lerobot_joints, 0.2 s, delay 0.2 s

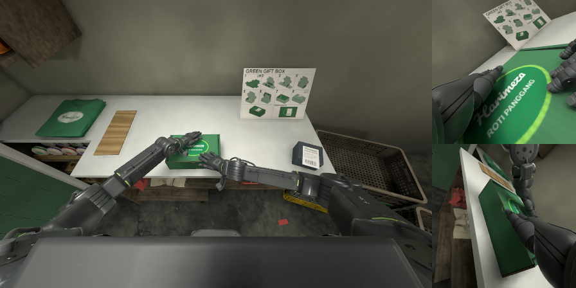R joints 39 31 -83 104 12 -44 44, 421 19 880, 11 10 -99, 70 70 15, 25, tips 47 87 62, 22 120 81, 3 130 84, -15 121 83, -34 103 71. L joints 28 32 -49 81 45 -32 14, 556 117 870, 7 -28 -96, -91 37 -17, 25, tips 47 -87 63, 22 -121 80, 4 -129 86, -15 -122 82, -33 -102 72. Torso joints 862. Base. Head 0 55. Camera 125 0 1521, 57 0 -82, 0 -100 0
{"right_j1.pos": 38.5, "right_j2.pos": 31.2, "right_j3.pos": -83.3, "right_j4.pos": 104.4, "right_j5.pos": 11.9, "right_j6.pos": -43.9, "right_j7.pos": 44.1, "right_grip.pos": 31, "right_thumb_x.pos": 47.0, "right_thumb_y.pos": 87.4, "right_thumb_z.pos": 62.1, "right_index_x.pos": 22.5, "right_index_y.pos": 120.3, "right_index_z.pos": 81.3, "right_middle_x.pos": 3.4, "right_middle_y.pos": 130.0, "right_middle_z.pos": 84.0, "right_ring_x.pos": -14.7, "right_ring_y.pos": 121.0, "right_ring_z.pos": 83.0, "right_little_x.pos": -33.9, "right_little_y.pos": 103.2, "right_little_z.pos": 71.4, "left_j1.pos": 27.5, "left_j2.pos": 32.1, "left_j3.pos": -48.7, "left_j4.pos": 81.5, "left_j5.pos": 44.8, "left_j6.pos": -32.4, "left_j7.pos": 13.6, "left_grip.pos": 31, "left_thumb_x.pos": 46.9, "left_thumb_y.pos": -87.1, "left_thumb_z.pos": 62.6, "left_index_x.pos": 22.4, "left_index_y.pos": -121.3, "left_index_z.pos": 80.5, "left_middle_x.pos": 3.7, "left_middle_y.pos": -128.8, "left_middle_z.pos": 85.7, "left_ring_x.pos": -14.7, "left_ring_y.pos": -121.5, "left_ring_z.pos": 82.2, "left_little_x.pos": -33.4, "left_little_y.pos": -102.1, "left_little_z.pos": 71.7, "t1.pos": 861.6, "forward.pos": 0.0, "left.pos": 0.0, "turn_left.pos": 0.0, "pan.pos": 0.0, "tilt.pos": 55.0}

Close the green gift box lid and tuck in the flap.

{"right_j1.pos": 40.0, "right_j2.pos": 34.2, "right_j3.pos": -82.4, "right_j4.pos": 109.6, "right_j5.pos": 13.0, "right_j6.pos": -46.3, "right_j7.pos": 45.2, "right_grip.pos": 29, "right_thumb_x.pos": 47.1, "right_thumb_y.pos": 87.8, "right_thumb_z.pos": 62.3, "right_index_x.pos": 22.4, "right_index_y.pos": 120.8, "right_index_z.pos": 81.1, "right_middle_x.pos": 4.3, "right_middle_y.pos": 126.1, "right_middle_z.pos": 88.4, "right_ring_x.pos": -14.7, "right_ring_y.pos": 122.1, "right_ring_z.pos": 79.9, "right_little_x.pos": -33.1, "right_little_y.pos": 102.7, "right_little_z.pos": 71.9, "left_j1.pos": 27.2, "left_j2.pos": 34.1, "left_j3.pos": -46.7, "left_j4.pos": 86.7, "left_j5.pos": 41.6, "left_j6.pos": -35.5, "left_j7.pos": 17.0, "left_grip.pos": 31, "left_thumb_x.pos": 46.4, "left_thumb_y.pos": -86.9, "left_thumb_z.pos": 62.5, "left_index_x.pos": 22.4, "left_index_y.pos": -119.3, "left_index_z.pos": 81.5, "left_middle_x.pos": 3.7, "left_middle_y.pos": -128.7, "left_middle_z.pos": 85.8, "left_ring_x.pos": -14.8, "left_ring_y.pos": -121.4, "left_ring_z.pos": 82.3, "left_little_x.pos": -33.1, "left_little_y.pos": -102.0, "left_little_z.pos": 72.9, "t1.pos": 861.6, "forward.pos": -0.1, "left.pos": 0.0, "turn_left.pos": 0.0, "pan.pos": 0.0, "tilt.pos": 55.0}
